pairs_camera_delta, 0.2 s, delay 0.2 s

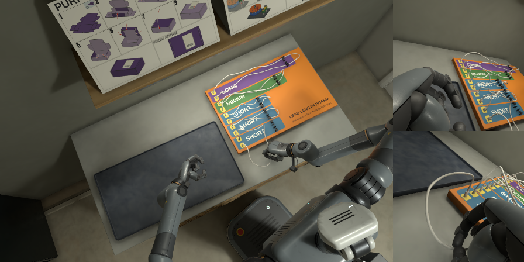R 352 126 1485, -7 47 88, -81 -54 22, 0, tips 18 38 108, 24 51 110, 6 45 64, -13 42 57. L 33 153 1323, 86 -4 52, 32 82 -47, 9, tips 17 -28 107, 26 -64 109, 6 -43 74, -13 -41 66. Base. Camera 1508, -5 -29 -96

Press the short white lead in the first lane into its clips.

R: position x=+32 y=-44 z=-21 rotation rx=+1.9 ry=+4.6 rz=+11.4 thumb thumb_x=+1 thumb_y=+9 thumb_z=-5 index index_x=-1 index_y=-8 index_z=-6 middle middle_x=+0 middle_y=+1 middle_z=+0 ring ring_x=+0 ring_y=+1 ring_z=-1 | L: position x=+0 y=+0 z=+0 grip=+1 thumb thumb_x=+0 thumb_y=+0 thumb_z=+0 index index_x=+0 index_y=+0 index_z=+0 middle middle_x=+0 middle_y=-1 middle_z=-1 ring ring_x=+0 ring_y=+0 ring_z=+0 | base forward=+0 left=+0 turn_left=+0.0
